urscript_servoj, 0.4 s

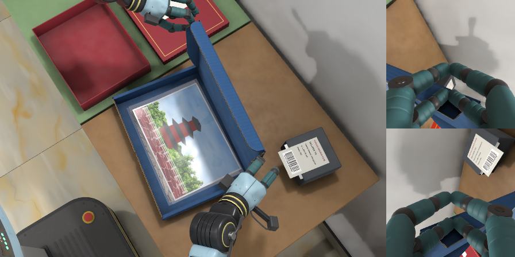R joints 39 48 -52 107 23 -46 -137, 619 -165 271, 82 25 -51, -49 -15 -86, 0, tips 18 -6 130, 19 7 130, -19 10 131, -19 -3 129. L joints 95 51 -122 80 -20 8 -65, 680 232 272, 71 -48 -51, 42 -29 86, 0, tips 19 6 130, 19 -8 130, -19 -9 131, -19 4 128. Torso joints 829. Base. Camera 364 -253 1221, 17 25 -95, 84 -54 1
servoj([0.6733, 0.8381, -0.8989, 1.8745, 0.3964, -0.7973, -2.3935]) # right
rq_move(255) # right
set_thumb([0.018, -0.006, 0.130]) # right
set_index([0.019, 0.007, 0.130]) # right
set_middle([-0.019, 0.010, 0.131]) # right
set_ring([-0.019, -0.003, 0.129]) # right
servoj([1.6596, 0.8837, -2.1300, 1.3903, -0.3509, 0.1433, -1.1351]) # left
rq_move(255) # left
set_thumb([0.019, 0.006, 0.130]) # left
set_index([0.019, -0.008, 0.130]) # left
set_middle([-0.019, -0.009, 0.131]) # left
set_ring([-0.019, 0.004, 0.128]) # left
set_torso([0.829])
set_base([0.000, 0.000, 0.0000])

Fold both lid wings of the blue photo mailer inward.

servoj([0.6484, 0.8467, -0.9004, 1.9084, 0.3689, -0.8016, -2.3714]) # right
set_thumb([0.018, -0.004, 0.130]) # right
set_index([0.019, 0.004, 0.129]) # right
set_middle([-0.019, 0.007, 0.130]) # right
set_ring([-0.019, -0.002, 0.128]) # right
servoj([1.6629, 0.9079, -2.1392, 1.4410, -0.3598, 0.1208, -1.1397]) # left
set_thumb([0.019, 0.004, 0.130]) # left
set_index([0.019, -0.004, 0.129]) # left
set_middle([-0.019, -0.004, 0.129]) # left
set_ring([-0.019, 0.004, 0.129]) # left
